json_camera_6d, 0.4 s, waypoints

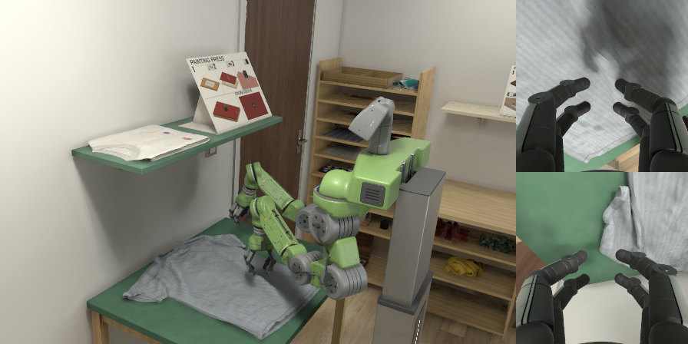R -79 206 2237, -26 81 52, -73 19 -66, 35, tips 18 -26 147, 18 26 147, -18 25 146, -18 -26 147. L 5 366 1894, -5 94 33, 98 -2 19, 31, tips 18 24 147, 18 -23 146, -18 -23 146, -18 24 146. Base. Camera 1854, 5 -94 -33
{"right": {"position": [-0.079, 0.206, 2.237], "rotation": [0.636, 0.551, -0.540, -0.726, 0.190, -0.662], "gripper": 0.035, "thumb": [0.018, -0.026, 0.147], "index": [0.018, 0.026, 0.147], "middle": [-0.018, 0.025, 0.146], "ring": [-0.018, -0.026, 0.147]}, "left": {"position": [0.005, 0.366, 1.894], "rotation": [-0.185, -0.333, 0.925, 0.982, -0.017, 0.190], "gripper": 0.031, "thumb": [0.018, 0.024, 0.147], "index": [0.018, -0.023, 0.146], "middle": [-0.018, -0.023, 0.146], "ring": [-0.018, 0.024, 0.146]}, "base": [0.000, 0.000, 0.000]}

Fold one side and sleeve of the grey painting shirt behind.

{"right": {"position": [-0.079, 0.206, 2.237], "rotation": [0.637, 0.551, -0.539, -0.725, 0.190, -0.662], "gripper": 0.035, "thumb": [0.018, -0.026, 0.147], "index": [0.018, 0.026, 0.147], "middle": [-0.018, 0.026, 0.147], "ring": [-0.018, -0.026, 0.147]}, "left": {"position": [0.005, 0.366, 1.894], "rotation": [-0.185, -0.333, 0.925, 0.982, -0.017, 0.191], "gripper": 0.032, "thumb": [0.018, 0.024, 0.147], "index": [0.018, -0.024, 0.146], "middle": [-0.018, -0.024, 0.147], "ring": [-0.018, 0.024, 0.146]}, "base": [-0.001, -0.009, 0.088]}
